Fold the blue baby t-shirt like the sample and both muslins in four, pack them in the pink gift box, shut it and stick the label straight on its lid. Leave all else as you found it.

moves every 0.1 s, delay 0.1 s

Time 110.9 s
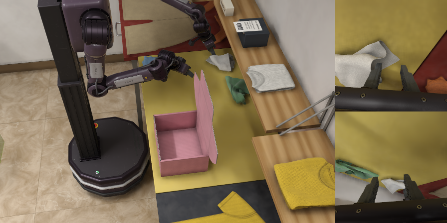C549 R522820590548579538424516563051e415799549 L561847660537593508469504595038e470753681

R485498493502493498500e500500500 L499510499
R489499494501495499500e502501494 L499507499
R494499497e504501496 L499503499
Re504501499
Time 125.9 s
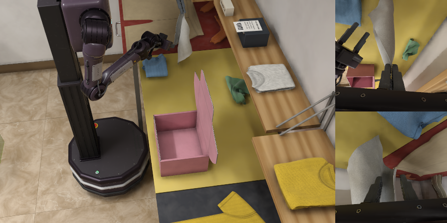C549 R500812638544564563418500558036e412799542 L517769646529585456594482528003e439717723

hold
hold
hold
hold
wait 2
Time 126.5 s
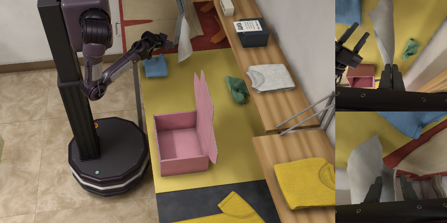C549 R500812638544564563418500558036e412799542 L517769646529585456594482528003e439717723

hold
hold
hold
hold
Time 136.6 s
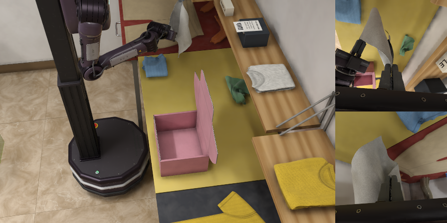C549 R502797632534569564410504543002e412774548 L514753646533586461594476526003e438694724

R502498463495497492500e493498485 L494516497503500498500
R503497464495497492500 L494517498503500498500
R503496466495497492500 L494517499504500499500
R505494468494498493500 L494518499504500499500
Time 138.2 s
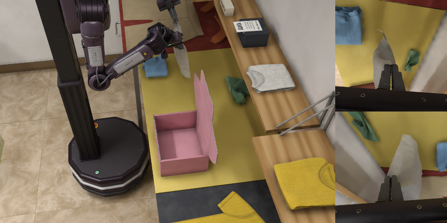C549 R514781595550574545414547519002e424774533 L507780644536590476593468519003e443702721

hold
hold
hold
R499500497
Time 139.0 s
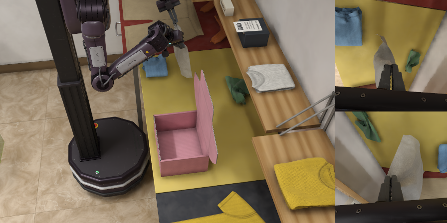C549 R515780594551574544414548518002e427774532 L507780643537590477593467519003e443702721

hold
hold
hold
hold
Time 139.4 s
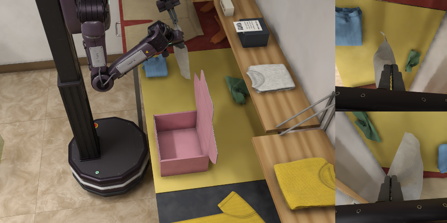C549 R515780594551574544414548518002e427774532 L507780643537590477593467519003e443702721

hold
hold
hold
hold
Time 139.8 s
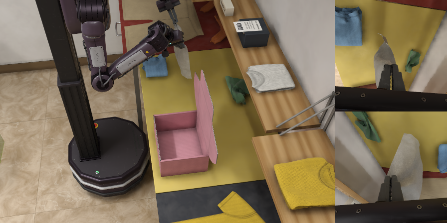C549 R515780594551574544414548518002e427774532 L507780643537590477593467519003e443702721

hold
hold
hold
hold
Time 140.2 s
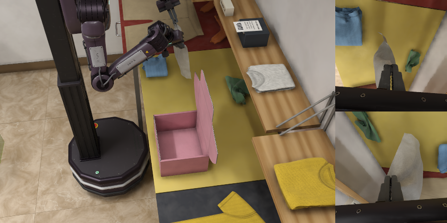C549 R515780594551574544414548518002e427774532 L507780643537590477593467519003e443702721

hold
hold
hold
hold
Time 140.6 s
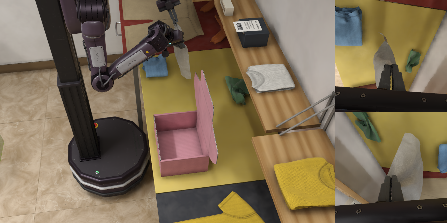C549 R515780594551574544414548518002e427774532 L507780643537590477593467519003e443702721

hold
R497500498499500501500e505499496 L497501503500494502500
R495501499e508498493 L495502502498488503500
R494503500499500501500e508498492 L494503501498486503500
R494503500499499501500e508498492 L493503500498486503500
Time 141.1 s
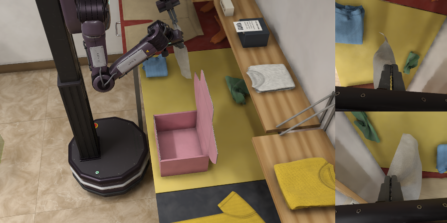C549 R514781595550575543414548517002e428773530 L506781643537590478591470527003e443703721

R494502501499499501500e508497492 L494502500497486503500
R493503501499499502500e508497492 L494502499497486503500
R493504502499499502500e508497493 L494503499497486503500
R494504501499499502500e508497492 L495503499497487503500
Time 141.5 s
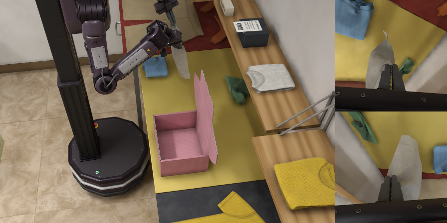C549 R512782595548577542413546515002e431772527 L504782643537591481585475547003e444704720

R495504501499499501500e508497492 L495503499497487503500
R495504501499499501500e508497492 L495503498497486503500
R495504500499499502500e508497493 L495504498497486503500
R495504499499500502500e508496493 L496504499496486502500
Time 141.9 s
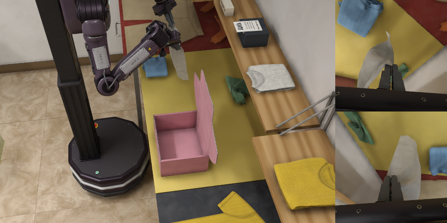C549 R510784596546579542411545513002e434771523 L502784643536592485574482565003e446705719

R495505500499500501500e507496492 L495505500496486502500
R495505500499500501500e506496492 L495505500497486502500
R495505500499500502500e506496493 L495505500497486502500
R495506499e505495493 L495505500497485502500
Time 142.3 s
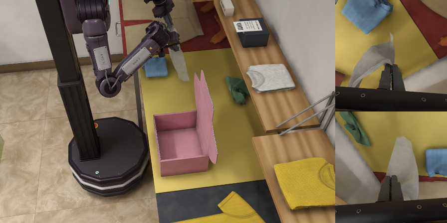C549 R508786596544580540410543512002e436770519 L501786643536592487559488580003e447707718

R495506499499499501500e506496492 L495506500497485502500
R495506499499499501500e506496493 L496506500496486502500
R496506499499500502500e506495494 L496506501496486502500
R497507500499500502500e506495494 L496507502497486503500
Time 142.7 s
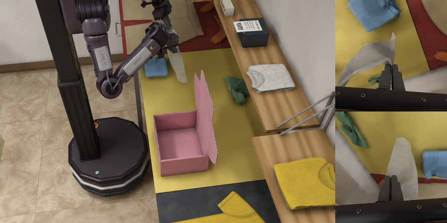C549 R506789596542582539409541511002e438768515 L499789643535593490540494592003e448709717

R498508500499500501500e506496494 L497508501497486503500
R499508500498500501500e507496494 L499508500497486502500
R502509500498500501500e511494494 L502509501497486501500
R507511501498500501500e511496498 L507511503498486500500
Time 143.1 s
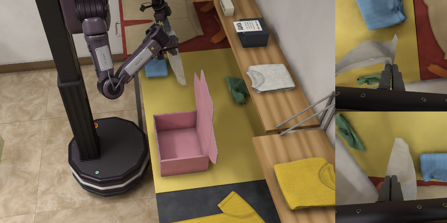C549 R506793596540584537408539510002e440766512 L498793643534594493519500598003e450711716

R513513502497500500500 L512512504498487499500
R517512503497501500500 L517512504498487499500
R519511504497501500500 L519512505498487499500
R519510504497500500500 L520510504498487499500
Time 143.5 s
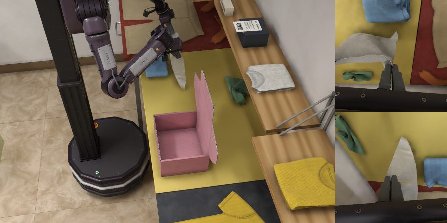C549 R512798597539586533408538509002e444765513 L504798645535594497498504600003e452714714

R518507502497500500500 L518506504498490499500
R517504502498501500500 L517504503499493499500
R516502502498501499500 L516503503500494499500
R517502502498500499500 L517502503500495499500e509499492
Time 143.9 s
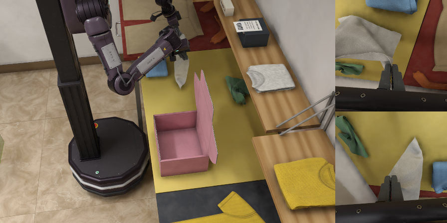C549 R520802598539587529408538509002e450765517 L513802647536593500483506598003e454717711

R517502502497500499500 L517501503499495499500
R517502502497501500500 L517502503499495499500
R516502502498501500500 L515503503500494499500
R514503502498501499500 L514503503500494499500
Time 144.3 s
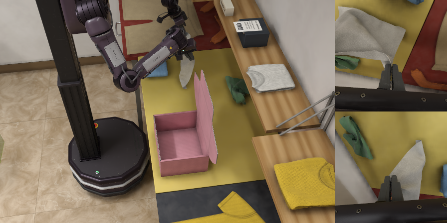C549 R528803599540588526408539508002e456765522 L521803648537593503475507596003e457717708

R513504501498500499500 L513504501500496499500
R512506501499500500500 L512506501500497500500
R511508501499500501500 L511509501500498500500
R511510502499500500500 L511510502500498500500
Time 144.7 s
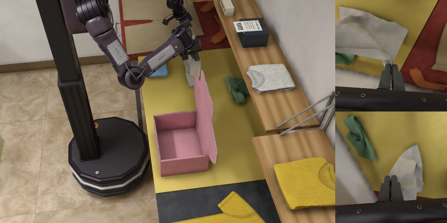C549 R535806600540589523408540507002e460763524 L527806649537593505468507594003e460719704

R511512502499500500500 L511512502500498500500
R511513501499500500500 L510513502499498499500
R509514501499500500500 L509515501500498499500
R508516501499500500500 L509516501500498500500e507505488
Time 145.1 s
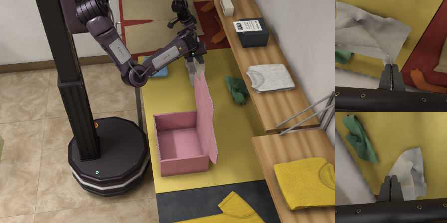C549 R540811601539589521408539507002e463762525 L532811650537593506465508593003e461721701

R508517501499500500500 L509516501500498500500
R507516501499500500500 L507515501500498499500
R504509501 L503510501
R500502500
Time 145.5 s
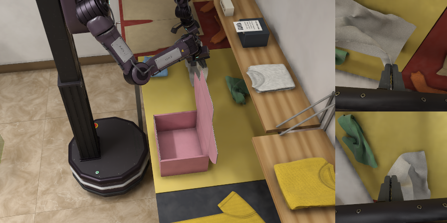C549 R544819602539590520408539506002e466761526 L536819651537593507462508592003e463724697

hold
hold
hold
hold
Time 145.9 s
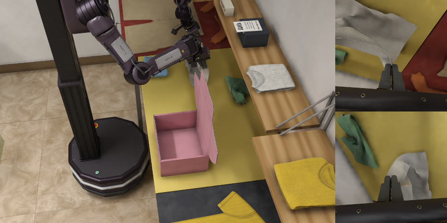C549 R544820602539590520408539506002e466761526 L537820651537593507462508592003e463725697

R499500501
hold
R499499501
hold
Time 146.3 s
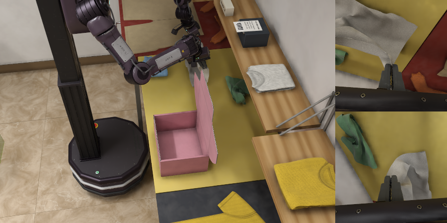C549 R545820602539590520408539506002e466761527 L537820651537593507462508592003e463725697

hold
hold
R498489499 L498489500500499500500
R497478499 L498479500499498500500
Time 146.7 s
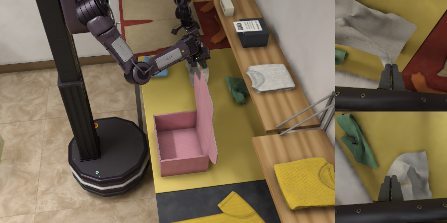C549 R544819602539590520408539506002e466761527 L537819651537593507462508592003e463725697

R497474499500500499500 L498474500499498499500
R497476499 L496476500500498499500
R497477499 L497477500500498500500e503490501
R498478499 L498478500500498500500e503489501
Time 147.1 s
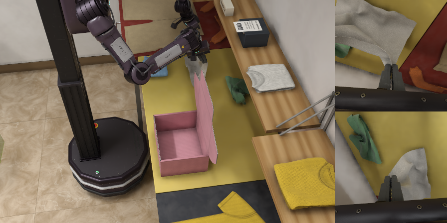C549 R544809602540589520409540506002e465761527 L536809651538592508459509591003e462721700

R499479499501500499500 L498479500500498499500e502491501
R498479498 L497480500500498499500
R497480498 L497481500500498499500
R497480499500500499500 L497480500500498499500
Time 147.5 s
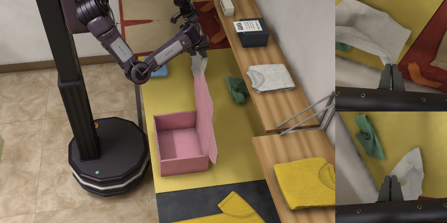C549 R543800601541589521409541507002e465762530 L535800651539592508457510590003e463717701

R497482499 L497481500500498499500
R497483499501500499500 L497483500500498499500
R498483498 L497484499500499499500
R498485498500500499500 L498484499500499499500
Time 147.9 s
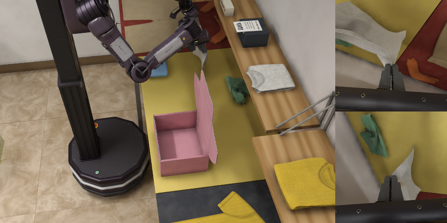C549 R542792601543588522410542507002e466762533 L535792651540591509454511588003e462715703

R498490499 L498490500500499499500
hold
hold
hold
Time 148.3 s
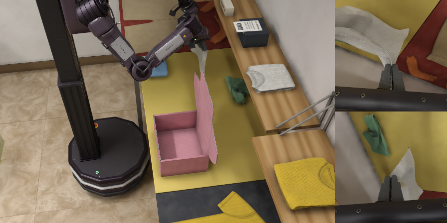C549 R542789600543588521410543507002e467762535 L534789651541591510454511588003e462713703

hold
hold
hold
hold
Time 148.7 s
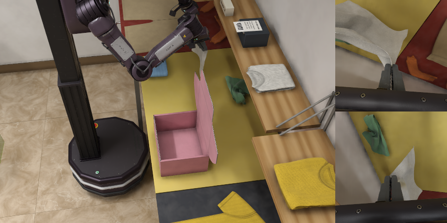C549 R542789600543588521410543507002e467762535 L534789651541591510454511588003e462713703

hold
hold
hold
hold
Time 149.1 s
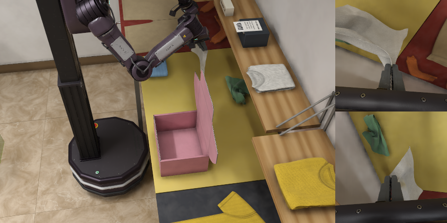C549 R542789600543588521410543507002e467762535 L534789651541591510454511588003e462713703

hold
hold
hold
hold
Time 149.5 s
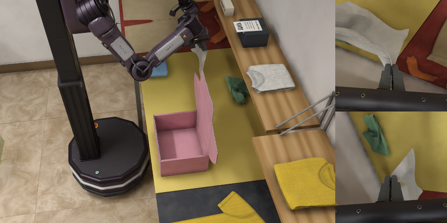C549 R542789600543588521410543507002e467762535 L534789651541591510454511588003e462713703

hold
hold
hold
hold
R492499499502500500500 L492500498501506500500
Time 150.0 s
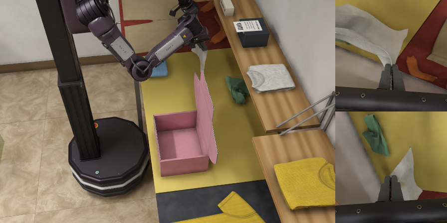C549 R542789600543588521410543507002e467762535 L534789651541591510454511588003e462713703

R484500498503500500500 L484500497502511500500
R474502496505499498500 L474501496501511499500
R467503495507498497500 L467503495500510499500e485500516
R461504494508498497500 L462505494500509498500e483500517
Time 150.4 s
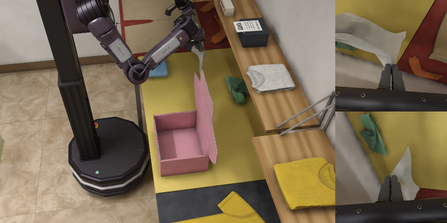C549 R537790599544586525410543509002e461765531 L529790650542591506465510593003e459714707

R459506494508499497500 L460506494500508498500e482503515
R459509494506499498500 L458510493500506499500e483506514
R464512494504499499500 L464512494499504499500e485507509
R492519499 L492519499e494508502
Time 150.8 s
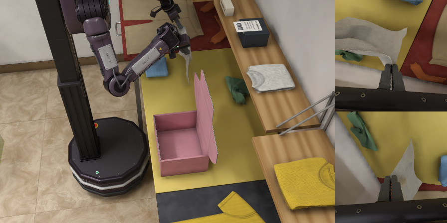C549 R519793597547581535412546512002e443766515 L511793648545589501477511597003e451715714

R522525504499500500500 L522525503500499500500
R537522505496500501500 L536523505501496501500
R536517505495501501500 L536517506500495502500
R530515505495501501500 L530515504500495502500
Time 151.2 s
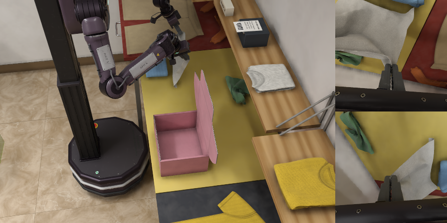C549 R524802598546582534412545511002e444765513 L516802648545589502475511596003e452719712

R524516504495501502500 L524516504500494501500
R520518503495501502500 L520518503500494500500e514507482
R519520502495501502500 L518520503500495500500
R517521502495501502500 L517521502500495501500
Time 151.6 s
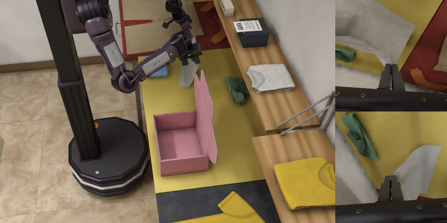C549 R536810600544586527410543509002e454765521 L528810650542591505467510594003e458722705

R515521502496501502500 L515522502500495501500
R511520502497501502500 L511520502501496501500
R507517501497500501500 L506517502501496501500
R502510500498500500500 L503509500500498500500
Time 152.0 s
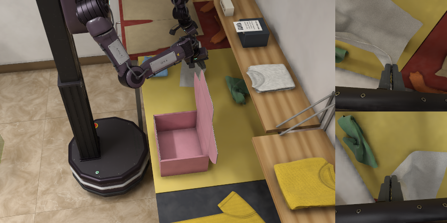C549 R543820601541589521409541507002e460764526 L535820651540591509460509591003e461726698

hold
hold
hold
hold
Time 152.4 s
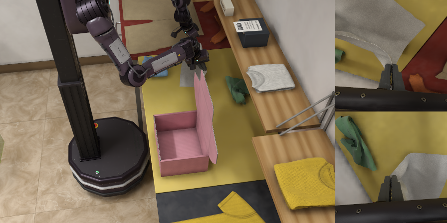C549 R544823601541589520409541507002e461764527 L536823651539591509458509591003e462728697

hold
hold
R489503500 L494505501498499498500
R479508499499501499500 L489512502496499496500
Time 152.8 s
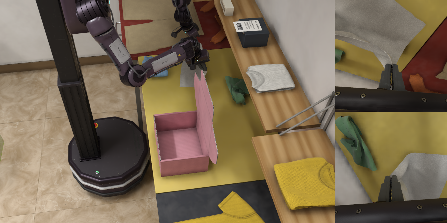C549 R544823601541589520409541507002e461764527 L536823651539591509458509591003e462728697

R475511499499502498500 L485515503495499495500e488505512
R474512500499501498500 L485515503494499495500
R472515500499501498500 L485517503494499495500
R471516500498502498500 L484518503493499496500
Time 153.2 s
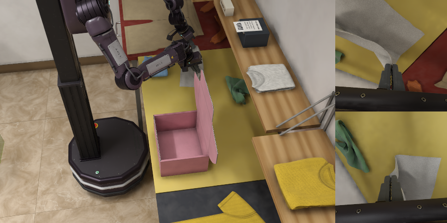C549 R534827601543589518410542508002e456764522 L531829652545589504458518589003e456730702

R470518500498502498500 L483518501492499496500
R471518501499501498500 L483517501492498495500
R472518501499501498500 L483515502493498496500
R475517501499502498500 L484513502493499497500e489504506
